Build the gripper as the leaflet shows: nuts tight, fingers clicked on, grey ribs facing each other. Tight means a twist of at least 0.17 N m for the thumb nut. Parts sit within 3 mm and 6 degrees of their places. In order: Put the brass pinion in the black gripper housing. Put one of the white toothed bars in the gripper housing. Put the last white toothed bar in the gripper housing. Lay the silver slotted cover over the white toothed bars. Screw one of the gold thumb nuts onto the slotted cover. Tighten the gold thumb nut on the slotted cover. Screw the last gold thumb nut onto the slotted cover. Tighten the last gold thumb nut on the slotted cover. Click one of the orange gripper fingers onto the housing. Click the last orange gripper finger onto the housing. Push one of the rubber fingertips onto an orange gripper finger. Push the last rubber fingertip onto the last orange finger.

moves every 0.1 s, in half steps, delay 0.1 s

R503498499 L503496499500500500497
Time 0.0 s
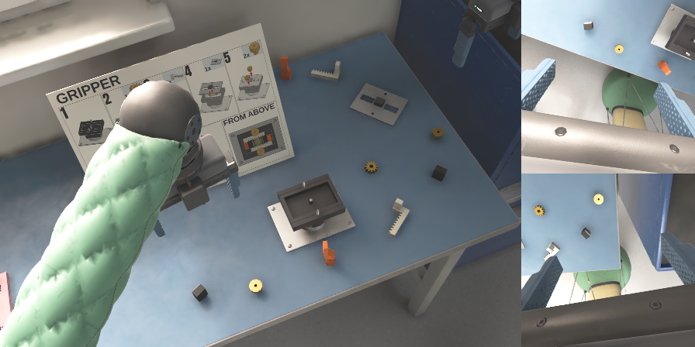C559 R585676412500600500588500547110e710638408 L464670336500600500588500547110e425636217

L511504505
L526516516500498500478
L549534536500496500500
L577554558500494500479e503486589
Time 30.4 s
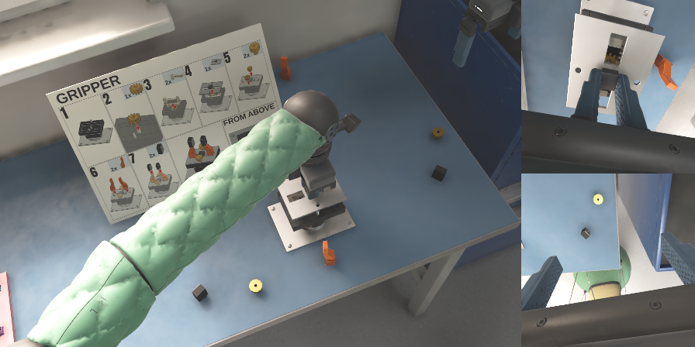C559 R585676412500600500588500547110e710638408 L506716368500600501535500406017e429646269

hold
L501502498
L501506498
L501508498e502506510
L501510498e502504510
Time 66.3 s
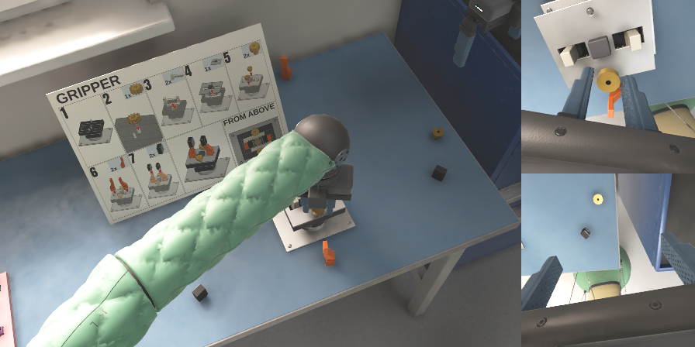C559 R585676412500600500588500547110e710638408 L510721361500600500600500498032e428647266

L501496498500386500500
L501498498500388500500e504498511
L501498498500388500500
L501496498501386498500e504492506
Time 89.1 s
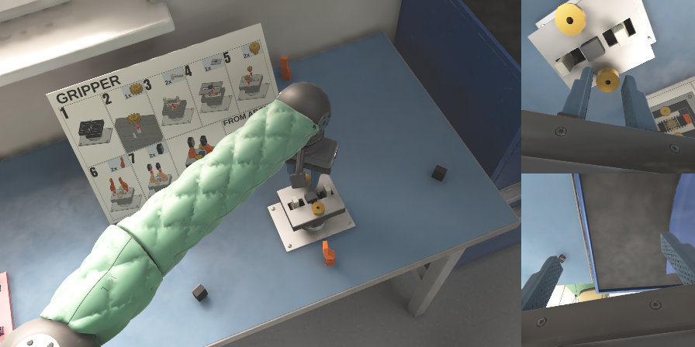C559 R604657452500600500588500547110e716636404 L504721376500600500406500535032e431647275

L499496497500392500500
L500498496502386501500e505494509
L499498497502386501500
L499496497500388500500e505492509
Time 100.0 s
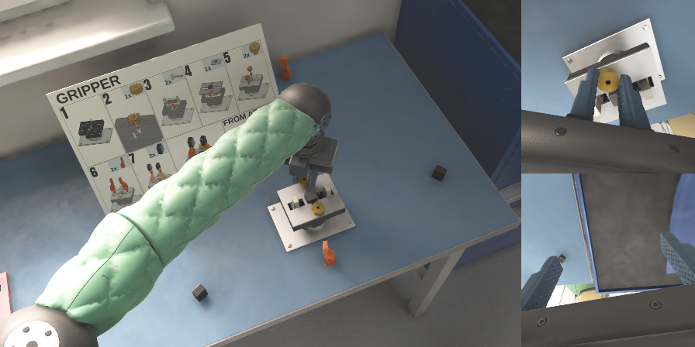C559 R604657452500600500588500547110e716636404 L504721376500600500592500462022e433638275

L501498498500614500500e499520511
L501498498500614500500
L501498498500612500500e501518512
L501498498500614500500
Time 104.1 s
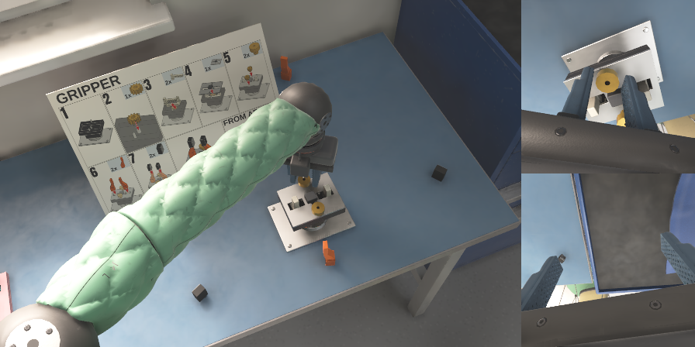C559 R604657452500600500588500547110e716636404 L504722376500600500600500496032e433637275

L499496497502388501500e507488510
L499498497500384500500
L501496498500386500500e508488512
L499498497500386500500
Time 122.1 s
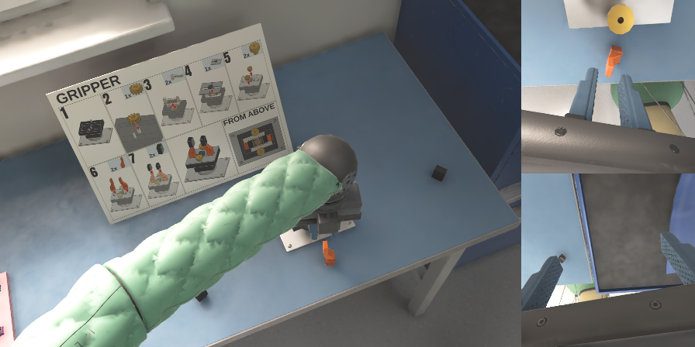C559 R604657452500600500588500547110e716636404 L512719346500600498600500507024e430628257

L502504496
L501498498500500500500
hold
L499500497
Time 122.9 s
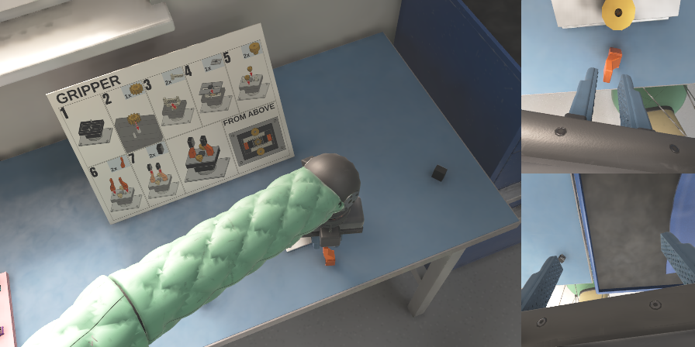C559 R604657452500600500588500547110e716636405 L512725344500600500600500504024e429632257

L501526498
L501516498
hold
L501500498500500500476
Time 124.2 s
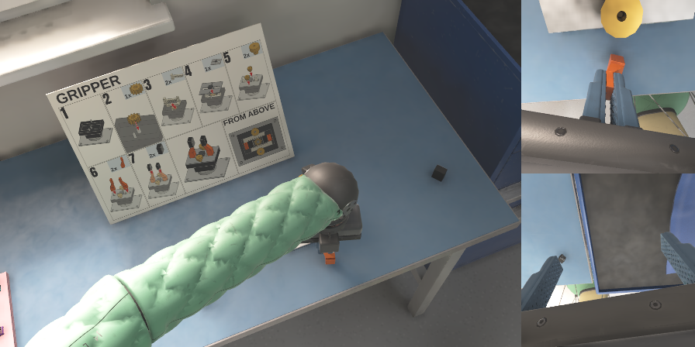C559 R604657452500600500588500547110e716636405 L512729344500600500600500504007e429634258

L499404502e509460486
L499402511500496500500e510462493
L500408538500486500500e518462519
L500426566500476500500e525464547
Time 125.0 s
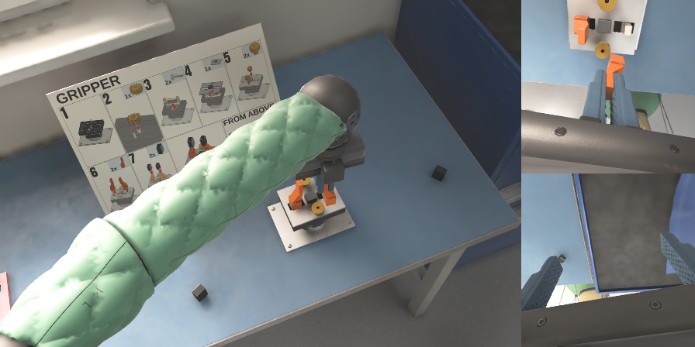C559 R604657453500600500588500547110e716636405 L512700363500600499597500526007e436618266

L497510521e505510527
L498502504e503508517
hold
hold
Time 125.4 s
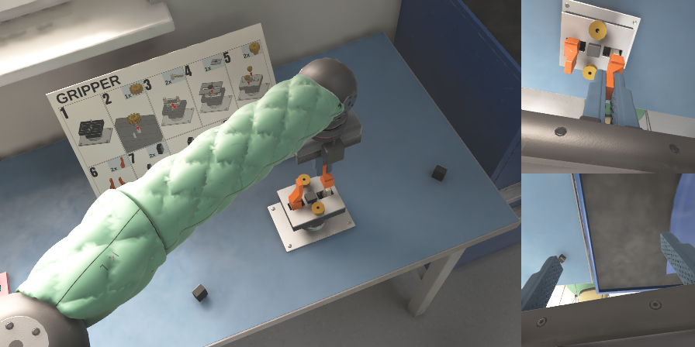C559 R604657452500600500588500547110e716636404 L512702370500600500594500535007e438618271

hold
hold
hold
L499498497
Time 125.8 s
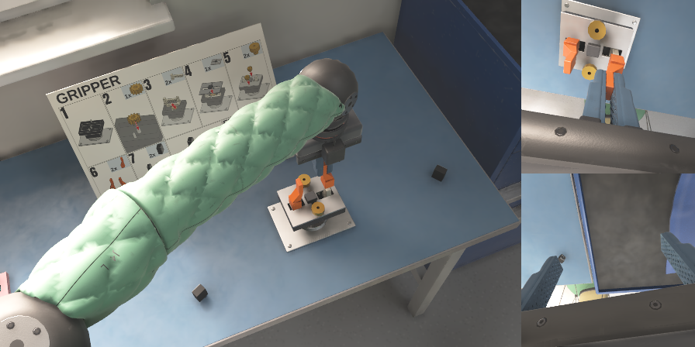C559 R604657453500600500588500547110e716636404 L512703371500600500594500534007e438618272

hold
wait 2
L501508498
L501518498500498500500
L501518498
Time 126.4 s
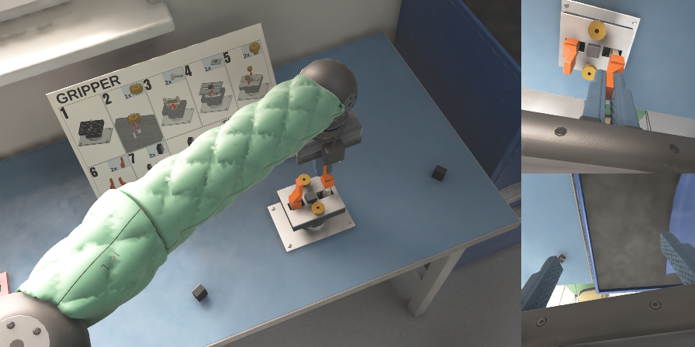C559 R604657452500600500588500547110e716636404 L512703371500600500594500534007e438619272

L499514497
L499512497
L500512496
L500508496
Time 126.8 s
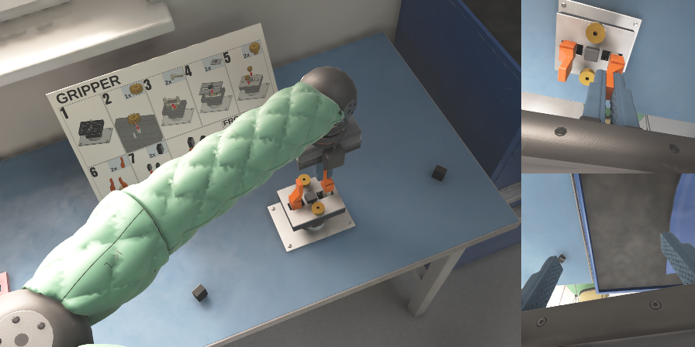C559 R604657452500600500588500547110e716636404 L512707371500600500594500535007e438621273

L499502497
hold
hold
L499506497
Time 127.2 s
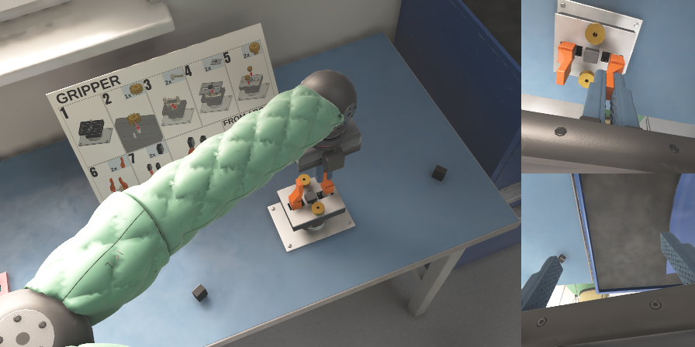C559 R604657452500600500588500547110e716636404 L512709371500600500594500535007e438621273

L499514497
L499518497e500510513
L499516497e500510513
L499516497e500512513
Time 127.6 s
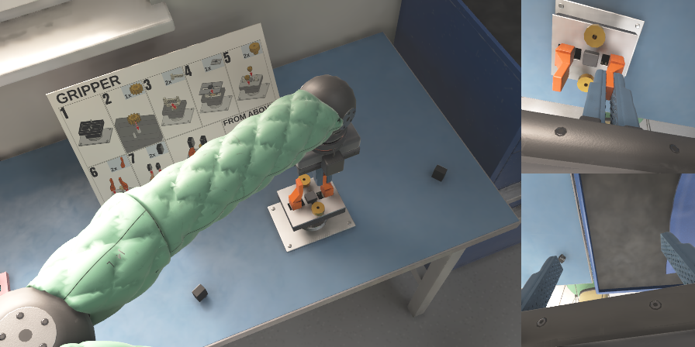C559 R604657452500600500588500547110e716636404 L512711371500600500594500535007e438622274

L499524497e500518515
L499524497e500518515
Le499516513
hold
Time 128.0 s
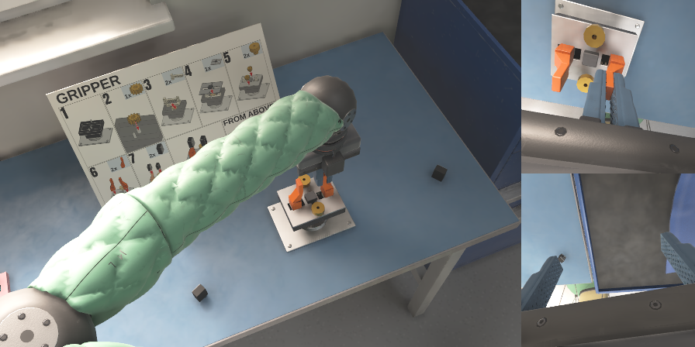C559 R604657452500600500588500547110e716636405 L512712371500600500594500535007e438622275

hold
L499514497
L500504496
L500498496
L499494497
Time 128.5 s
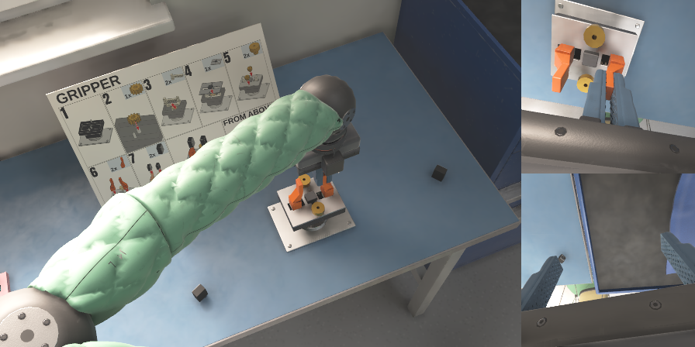C559 R604658453500600500588500547110e716636405 L512712371500600500594500535007e438622274

L499492497
hold
hold
hold
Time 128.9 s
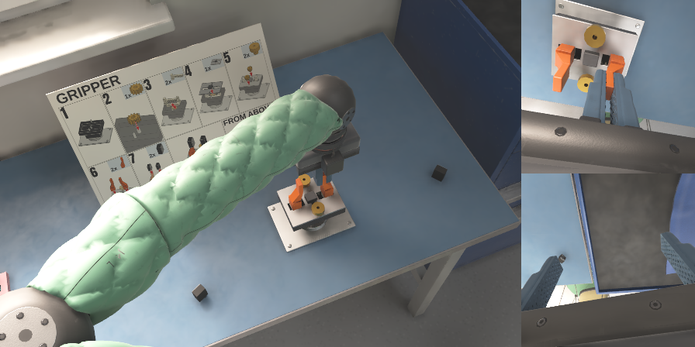C559 R604657452500600500588500547110e716636404 L512711371500600500594500535007e438622274

L499496497
L499498497501500498514
hold
hold
hold
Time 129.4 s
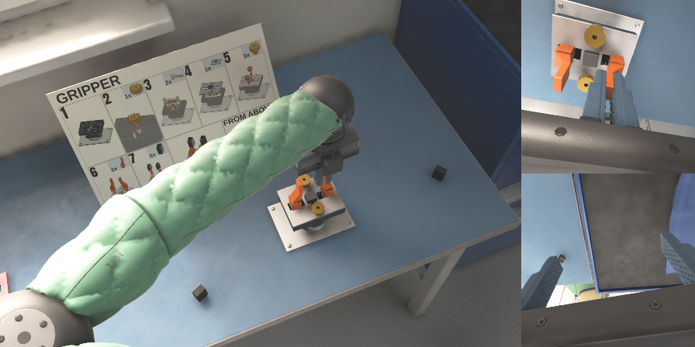C559 R604657452500600500588500547110e716636404 L512711371501600500594499535021e437623274

hold
hold
L500490496
L502478496
L505462498e510484507
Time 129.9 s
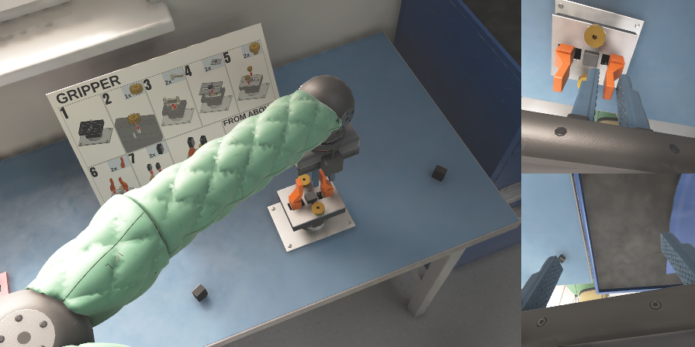C559 R604657452500600500588500547110e716636404 L512711371501600500594499535021e437622274

L513452501499496502503
L535458510499490502500
L565476517500482500507
L591502527500474500500e546484585
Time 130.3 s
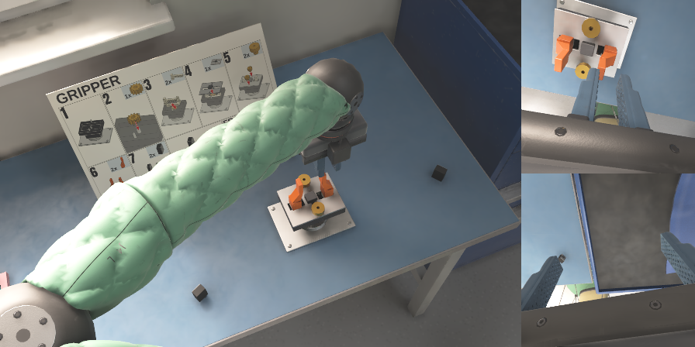C559 R604657452500600500588500547110e716636404 L518702372500600500592500540028e442616278

L607524532500470500503e559486602
L615546531500468500500e567496613
L618560530501468498500e571512617
L617568532503468499500e576522617
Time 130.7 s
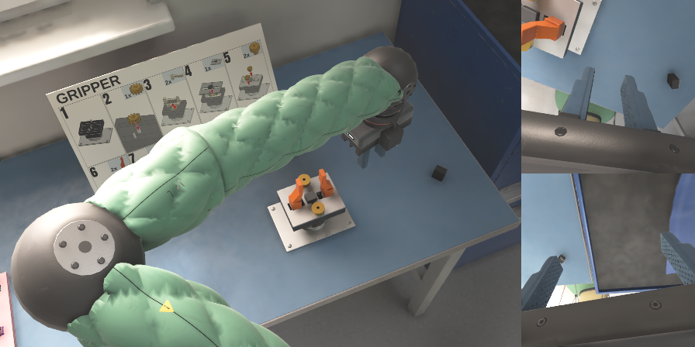C559 R604657453500600500588500547110e716636405 L538707378500600499582501557031e452613294

L615572533503468499500e583526616
L613570532503468499500e586532610
L606564529501470498500e584534600
L580550522501478498500
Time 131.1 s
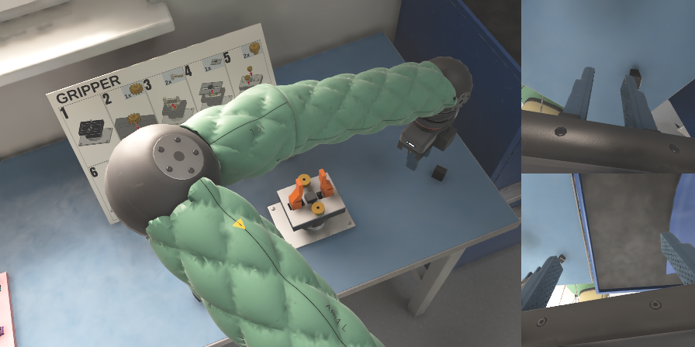C559 R604657452500600500588500547110e716636405 L562722386500600500567500575031e469616317

L550530512503486499500
L522512504
hold
hold
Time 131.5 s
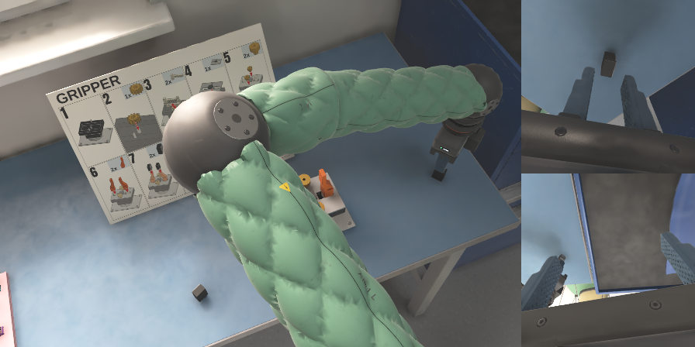C559 R604657452500600500588500547110e716635405 L575730389500600500557500582031e479619327

L499498497500500500500
L501502498
L500520500
L498538499
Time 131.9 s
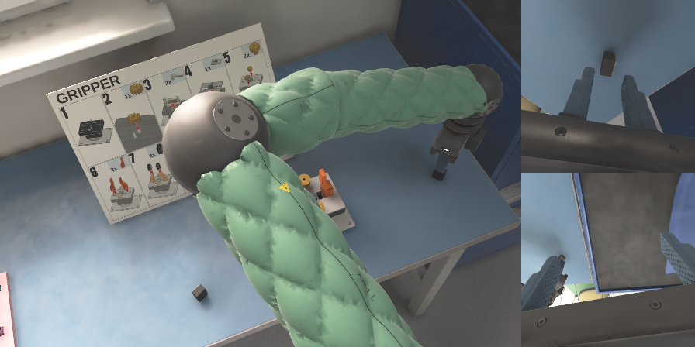C559 R604657452500600500588500547110e716635405 L575731389500600500557500582031e479620328

L499546497500502500500e508536521
L500542496e509532519
L501530498e506528516
L499518497e503524512
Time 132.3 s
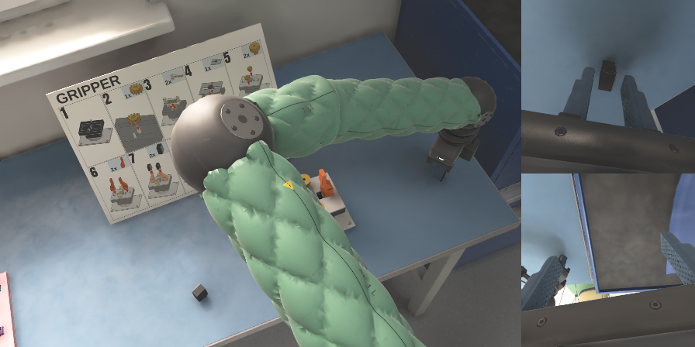C559 R604657453500600500588500547110e716636405 L575741389500600500558500581031e481625331

L499508497
L499502497500500500469
hold
hold
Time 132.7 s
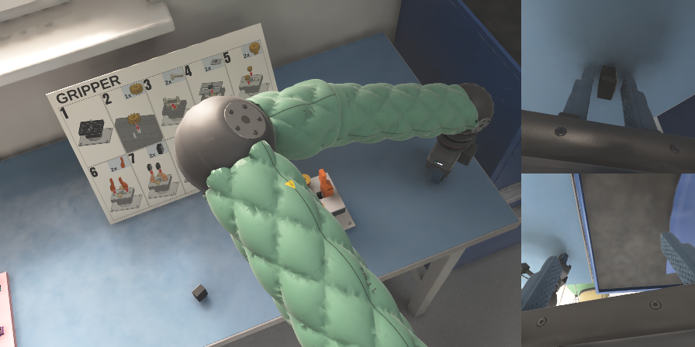C559 R604657452500600500588500547110e716635405 L575743389500600500558500581031e481626331

hold
hold
hold
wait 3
L485486493500502500500
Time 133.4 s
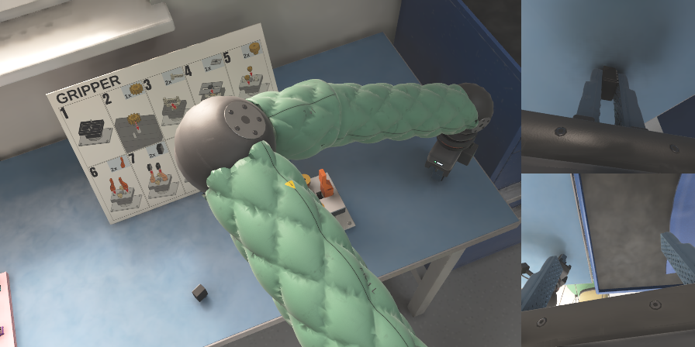C559 R604657452500600500588500547110e716635405 L575743389500600500558500581014e481626331

L466470487500508500500
L438444478501514498500
L415424469500520500500e432472429
L401412467500522500500e428466414
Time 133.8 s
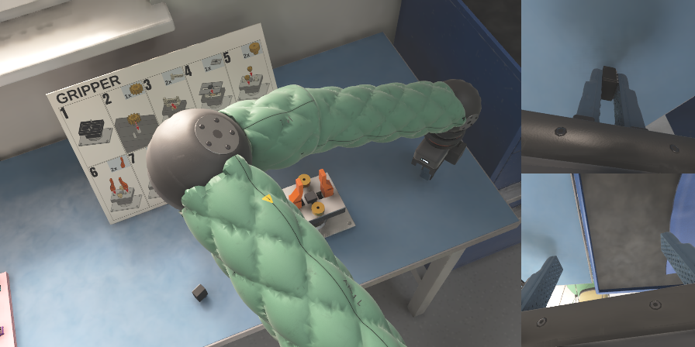C559 R604657453500600500588500547110e716635405 L565735386500600500564499577014e474623325

L397408465500524500500e427472406
L397408465500524500500e427484405
L392406466499526502500e432484400
L393410464497526501500e440488402
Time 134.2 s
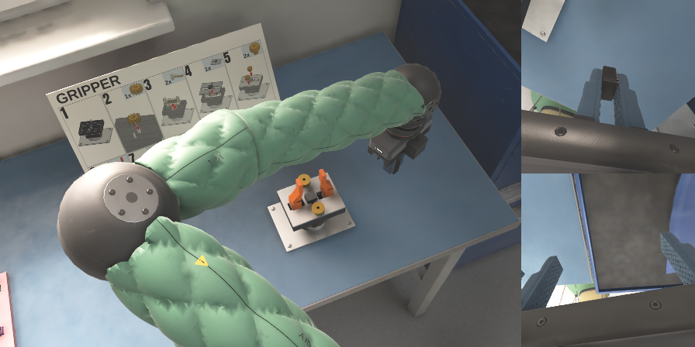C559 R604657452500600500588500547110e716636404 L541714379500600501578499562014e454614297

L393410464497524501500e444494401
L392416466499524502500e446500402
L395434465499524502500e453510412
L399460466499524502500e458520423
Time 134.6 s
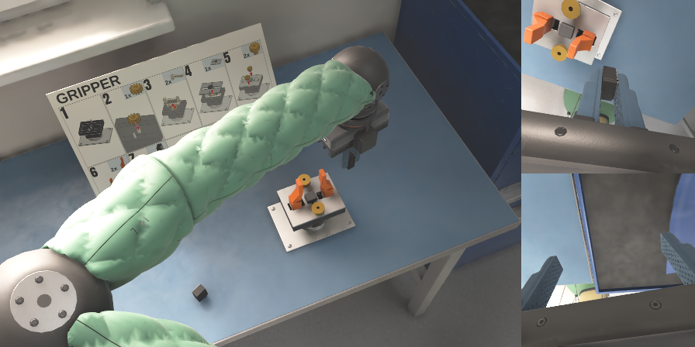C559 R604657452500600500588500547110e716636404 L521698373500600500587499549014e444612279

L404486469500522500500e464528435
L427506477500516500500
L454514485499510502500
L479510493499506502500
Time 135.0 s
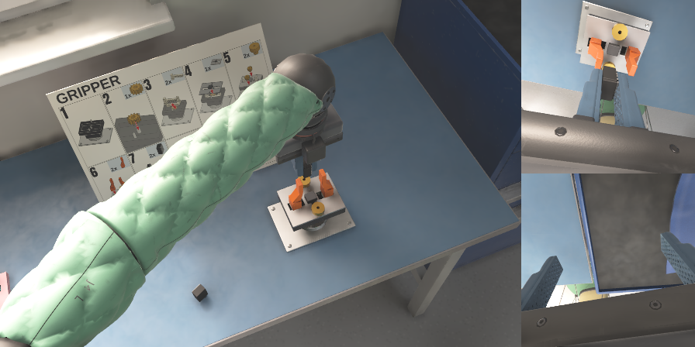C559 R604657452500600500588500547110e716636404 L503697367501600500593499536014e436617263

L495502496
hold
hold
hold
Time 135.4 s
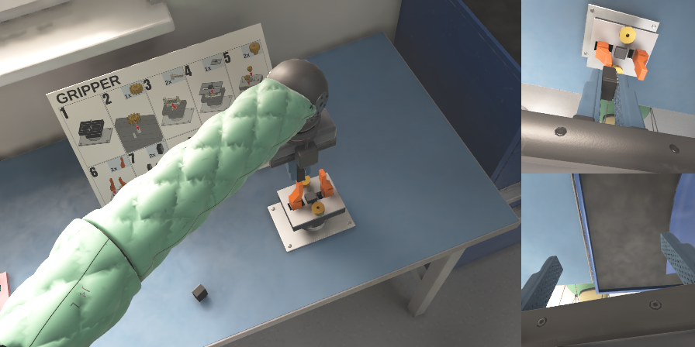C559 R604657452500600500588500547110e716636404 L502698367500600500594500535014e435618261

hold
L499508497
L500520496
L500520496
L499516497
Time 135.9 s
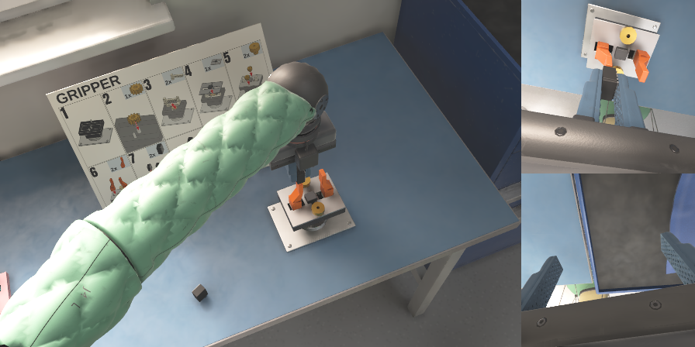C559 R604657452500600500588500547110e716636404 L502700366500600500594500535014e435619262

L499514497
L501514498
hold
L499500497
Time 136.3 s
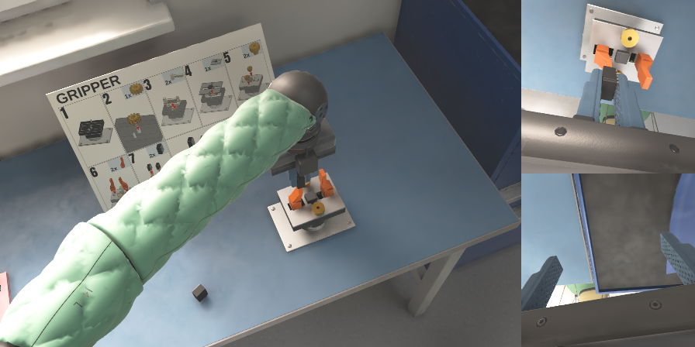C559 R604657452500600500588500547110e716636404 L502704366500600500594500535014e434621263

hold
hold
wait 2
L499510497
L499520497e500508513
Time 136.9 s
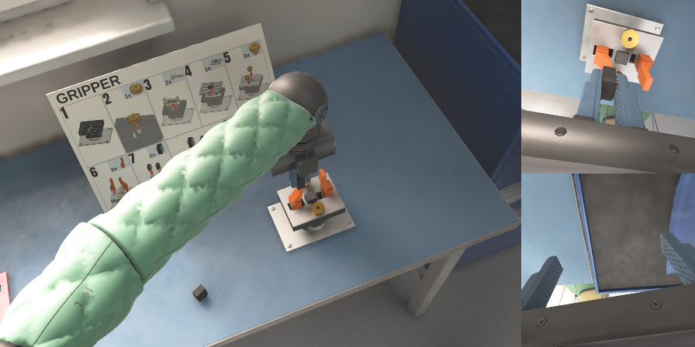C559 R604657452500600500588500547110e716636404 L502704366500600500594500535014e434621263

L499522497
L499518497
L499512497
L499508497
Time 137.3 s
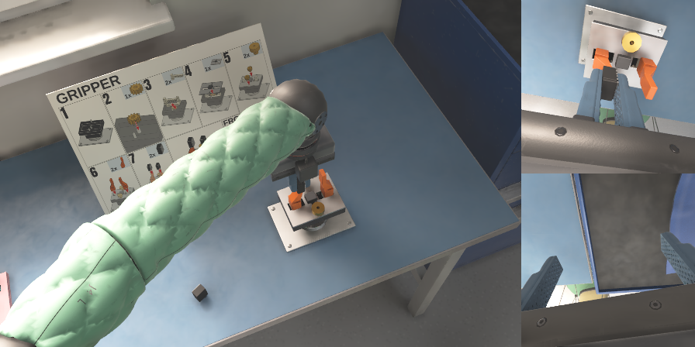C559 R604657452500600500588500547110e716636404 L501709367500600500594500535014e434622264

hold
L500502496500498500512
hold
L499502497
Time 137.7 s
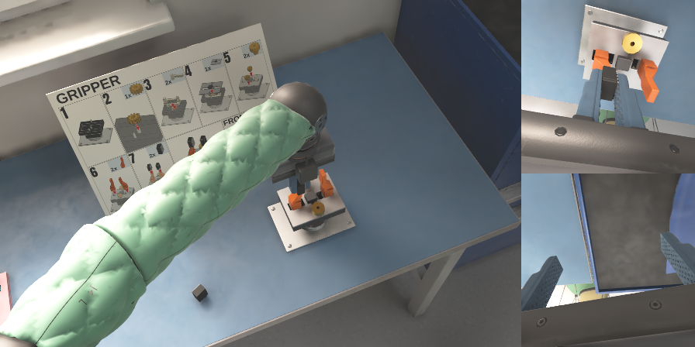C559 R604657452500600500588500547110e716636404 L502709366500600500594500535015e434623264

hold
hold
hold
hold
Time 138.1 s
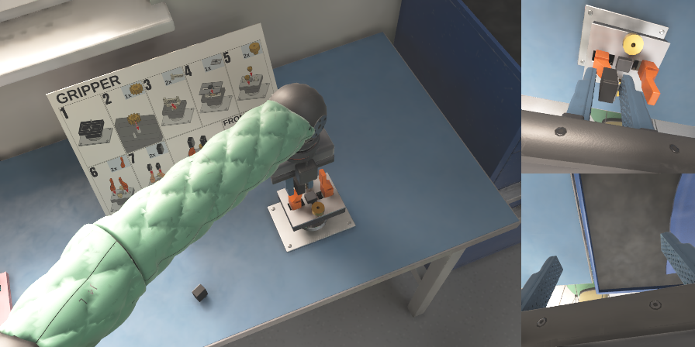C559 R604657452500600500588500547110e716636404 L501710366500600500593500536027e434623264

hold
hold
L502496496
hold
hold
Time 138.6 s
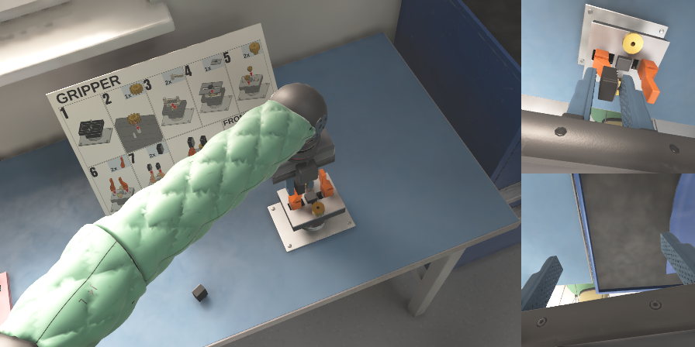C559 R604657452500600500588500547110e716636404 L502710366500600500593500536027e434623264

L499498497
hold
L499492497
L499480497
L497462497
L494444493500504500500e503484493
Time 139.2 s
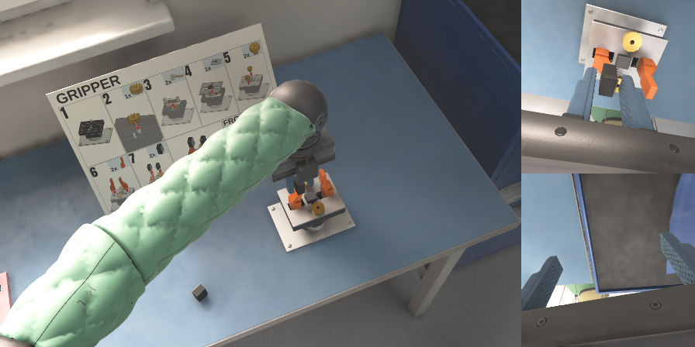C559 R604657452500600500588500547110e716636404 L502707366500600500593500536027e434622264

L482440483500512500500e498488477
L459456465500526500500e485508456
L434484447501540498503e473530430
L418512435500550500500e467548419
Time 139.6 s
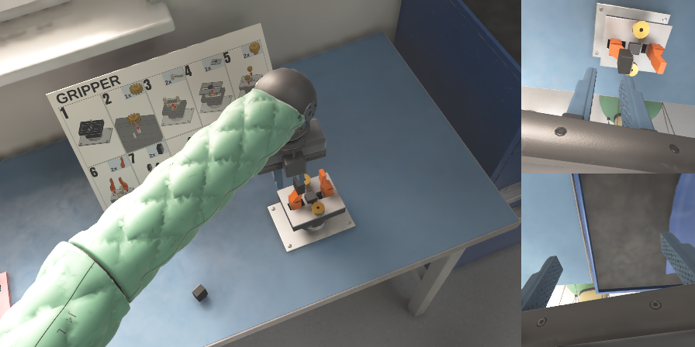C559 R604657452500600500588500547110e716636404 L496697362500600500597500523027e432620256

L407538428500556500504e468560412
L406562428500560500500e471568411
L408578427500560500500e475570411
L410584428501558503500e482566415
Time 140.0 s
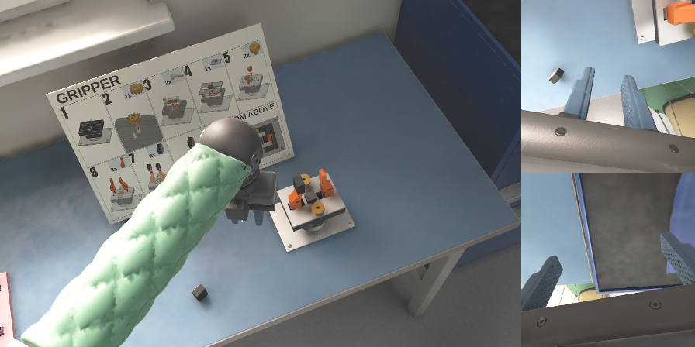C559 R604657452500600500588500547110e716636404 L476708347501600500598499481031e426632235

L411582430501556503500
L413582431499554502500
L426568441500548500500
L449548459500534500500
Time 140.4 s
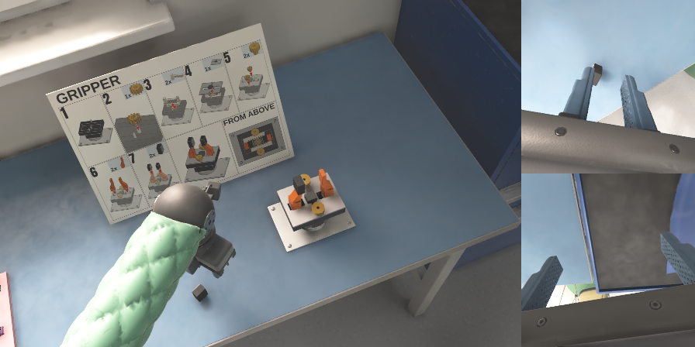C559 R604657452500600500588500547110e716636405 L456727331501600501580500441031e423649211

L474524479499518502500
L491508491499508502500
Le499494513
hold
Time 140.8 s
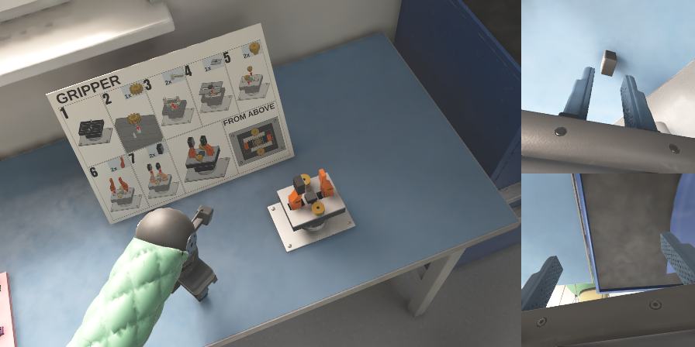C559 R604657452500600500588500547110e716636405 L452731329501600500575500434031e423652207

hold
L503518499500504500500
L504540502500508500500
L504548502
